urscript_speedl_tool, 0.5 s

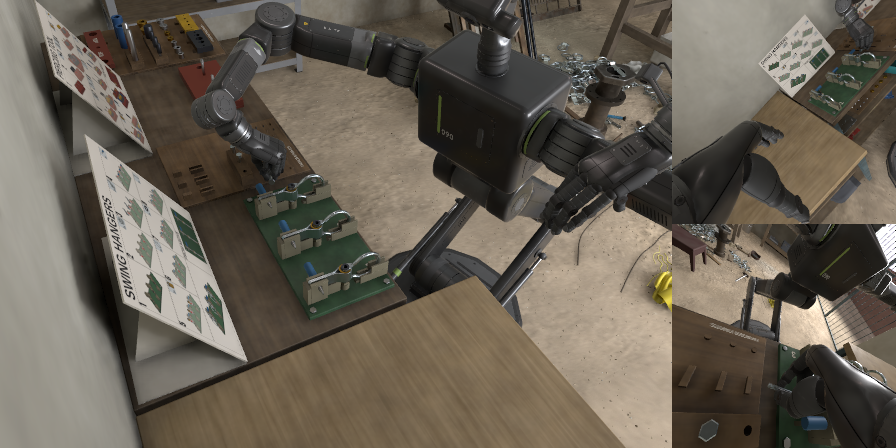R -136 825 980, 0 100 0, 100 0 9, 0, tips 15 39 124, 16 55 125, 7 45 63, -10 42 56, -22 41 51. L 382 549 583, 0 100 0, 98 0 22, 96, tips 15 12 123, 21 -106 124, 4 -106 125, -13 -107 122, -28 -104 102. Base. Camera 861, 2 71 71, 100 -2 0

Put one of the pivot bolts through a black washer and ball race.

speedl(in_tool([0.005, -0.003, -0.036, 0.00, 0.02, 0.06]), a=5) # right
rq_move(255) # right
set_thumb([0.000, 0.000, 0.000]) # right
set_index([0.000, 0.000, 0.000]) # right
set_middle([0.000, 0.000, 0.000]) # right
set_ring([0.001, 0.004, -0.002]) # right
set_little([-0.001, 0.002, 0.000]) # right
speedl(in_tool([0.000, 0.000, 0.000, 0.00, 0.00, 0.00]), a=5) # left
rq_move(0) # left
set_thumb([0.000, 0.000, 0.000]) # left
set_index([0.000, 0.000, 0.000]) # left
set_middle([0.000, 0.000, 0.000]) # left
set_ring([0.000, 0.000, 0.000]) # left
set_little([0.000, 0.000, 0.000]) # left
set_base([0.000, 0.000, 0.000])
